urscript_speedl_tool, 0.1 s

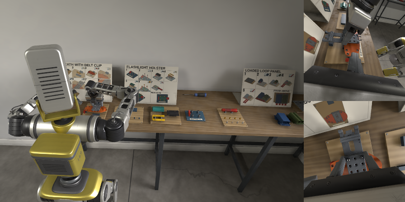R -368 862 1082, 0 96 30, 100 0 -1, 56. L -480 830 1056, 81 56 -17, -21 0 -98, 0. Base. Camera 916, 2 60 80, 100 -4 0

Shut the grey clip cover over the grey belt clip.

speedl(in_tool([0.001, 0.000, 0.012, 0.00, 0.00, 0.00]), a=5) # right
rq_move(138) # right
speedl(in_tool([0.000, 0.000, 0.000, 0.00, 0.00, 0.00]), a=5) # left
rq_move(255) # left
set_base([0.000, 0.000, 0.00])
